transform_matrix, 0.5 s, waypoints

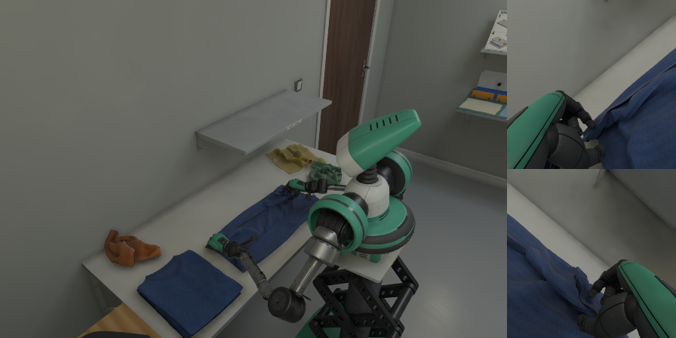R 533 -223 29, 50 5 -87, 86 12 50, 15, tips 15 26 125, 15 68 125, 6 44 74, -10 40 66, -21 39 59. L 553 290 25, 49 -7 -87, -86 12 -49, 14, tips 15 -27 124, 15 -68 125, 6 -44 74, -10 -41 65, -21 -39 59. Base. Camera -347 1074 1170, 55 -64 -53, -77 -64 -2
right matrix: -0.127 0.859 0.496 0.533 0.992 0.116 0.054 -0.223 -0.011 0.499 -0.867 0.029; gripper: 0.015; thumb: 0.015 0.026 0.125; index: 0.015 0.068 0.125; middle: 0.006 0.044 0.074; ring: -0.010 0.040 0.066; little: -0.021 0.039 0.059
left matrix: -0.137 -0.862 0.488 0.553 -0.991 0.116 -0.072 0.290 0.005 -0.493 -0.870 0.025; gripper: 0.014; thumb: 0.015 -0.027 0.124; index: 0.015 -0.068 0.125; middle: 0.006 -0.044 0.074; ring: -0.010 -0.041 0.065; little: -0.021 -0.039 0.059
base: 0.000 0.000 0.000

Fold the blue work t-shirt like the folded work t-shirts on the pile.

right matrix: -0.128 0.876 0.464 0.517 0.992 0.119 0.049 -0.228 -0.012 0.467 -0.884 0.050
left matrix: -0.136 -0.877 0.460 0.539 -0.991 0.117 -0.069 0.297 0.007 -0.465 -0.885 0.042; gripper: 0.015; thumb: 0.015 -0.025 0.125; middle: 0.006 -0.044 0.075; ring: -0.010 -0.040 0.066
